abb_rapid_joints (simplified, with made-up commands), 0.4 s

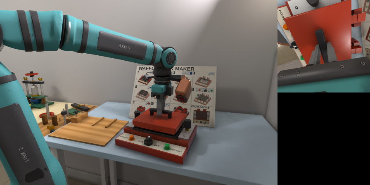R joints 47 -17 120 2 78 63, 348 -298 114, 2 4 -100, 94 -35 1, 19. Camera -349 -310 368, 96 14 -24, 14 -99 -2
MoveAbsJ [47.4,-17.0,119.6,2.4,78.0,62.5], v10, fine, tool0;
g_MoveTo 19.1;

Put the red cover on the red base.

MoveAbsJ [47.4,-16.8,120.6,2.5,76.9,62.4], v30, fine, tool0;
g_MoveTo 0.3;
